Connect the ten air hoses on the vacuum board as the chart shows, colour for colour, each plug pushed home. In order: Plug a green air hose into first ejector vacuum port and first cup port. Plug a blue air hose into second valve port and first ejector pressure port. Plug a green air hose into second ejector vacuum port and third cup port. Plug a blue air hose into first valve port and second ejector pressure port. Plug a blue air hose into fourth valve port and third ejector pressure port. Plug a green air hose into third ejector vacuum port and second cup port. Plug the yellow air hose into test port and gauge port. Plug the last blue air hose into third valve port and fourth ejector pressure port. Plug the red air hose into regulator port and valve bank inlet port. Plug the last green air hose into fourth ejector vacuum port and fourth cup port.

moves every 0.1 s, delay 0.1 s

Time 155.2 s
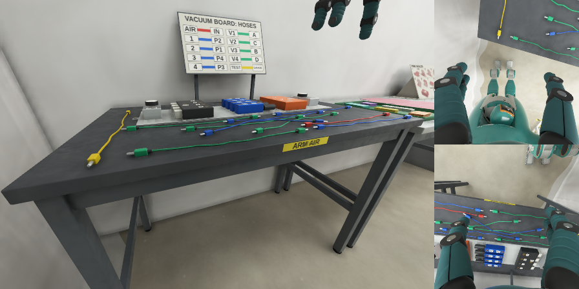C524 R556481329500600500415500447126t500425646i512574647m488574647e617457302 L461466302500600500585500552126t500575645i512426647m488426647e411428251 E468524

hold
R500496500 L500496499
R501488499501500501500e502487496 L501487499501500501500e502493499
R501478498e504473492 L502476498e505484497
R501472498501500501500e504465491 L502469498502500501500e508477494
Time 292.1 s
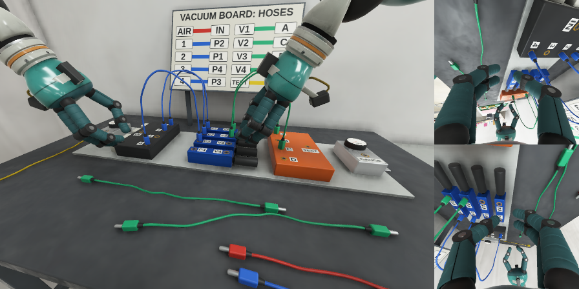C528 R518531320460590516494515401022t500480645i512518646m488519647e605463273 L451535322546588512510481598022t500520645i512481647m488481647e383451262 E500529

R522499475493490486500 L521502481497507513500
R523500474494490485500 L521503481497507513500
R522502473495490485500 L521505480496506512500
R521500474495491485500 L521503480497506512500
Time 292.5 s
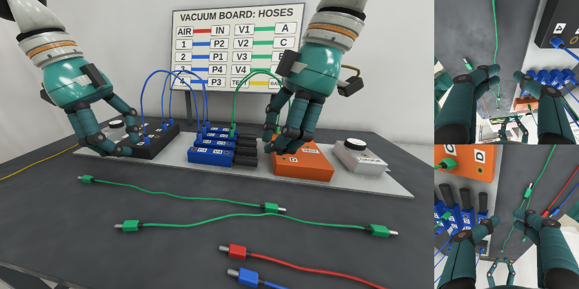C528 R527532310477597504509506401022t500480645i512518646m488519647e605459272 L458536314531595505522488597022t500520645i512481647m488481647e391446267 E500529

R522500474495491485500 L521504480498507513500
R522500473496490485500 L522504480498507513500
R522501473497490484500 L522504480498507513500
R522501473497491484500 L521504480498506513500
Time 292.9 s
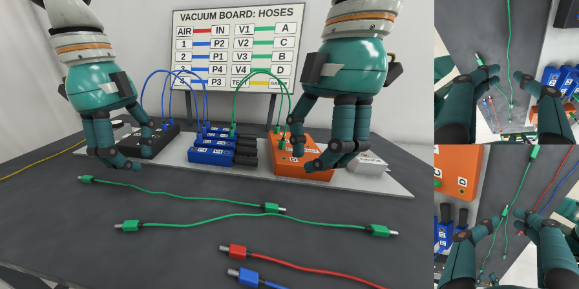C528 R537532298499600496523496403022t500480645i512518646m488519647e605455271 L467538305513599499533496594022t500520645i512481647m488481647e403441274 E500529

R521501473497491484500 L521504479499506513500e543490514
R521501473498491484500 L522504479499507513500
R522501472499490484500 L522504480499507513500
R522501472499490485500e492492503 L522504480500506513500
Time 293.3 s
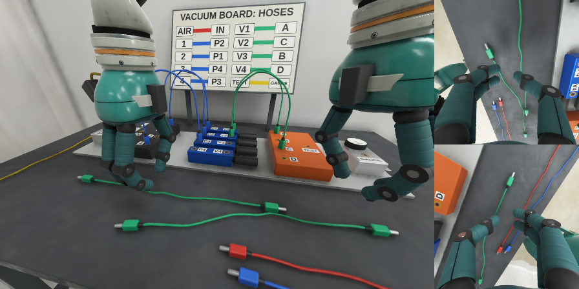C528 R548532285526596494535485407022t500480645i512518646m488519647e602452272 L476540295491600497543507590022t500520645i512481647m488481647e426437281 E500529

R520501474500492486500e491494504 L521504480500506512500
R513500484500495490500 L513502487500504508500
R505500494
hold
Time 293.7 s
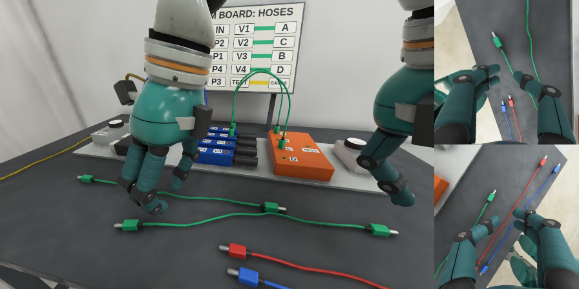C528 R555532276542591498541479411022t500480645i512518646m488519647e600450274 L482541288477597499548513587022t500520645i512481647m488481647e438436282 E500529

hold
hold
hold
L501500500
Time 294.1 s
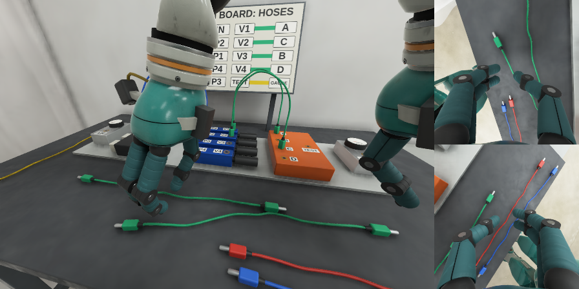C528 R555532276542591497541478411022t500480645i512518646m488519647e600450274 L483541288476597499548513587022t500520645i512481647m488481647e439436282 E500529

hold
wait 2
L493504500500500507500
L486506500500499515500
L483507501500499518500
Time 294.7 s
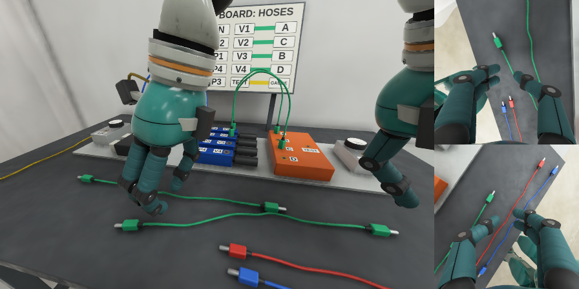C528 R555532276542591497541478411022t500480645i512518646m488519647e600450274 L481541288473596499547515587022t500520645i512481647m488481647e440437282 E500529

L483507501500499519500
L482508500500499519500
L483509500500498519500
L482511500500498518500
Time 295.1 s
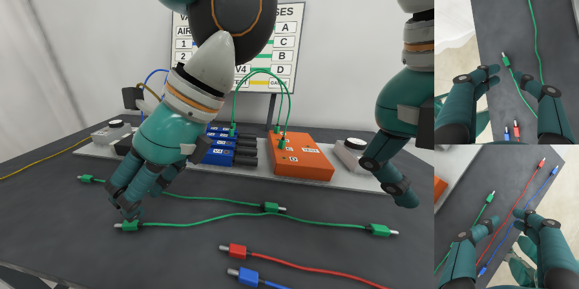C528 R555532276542591497541478411022t500480645i512518646m488519647e600450274 L472545289445583498539528588022t500520645i512481647m488481647e454443283 E500529

L484512500500499517500
L490508500500500511500
hold
hold
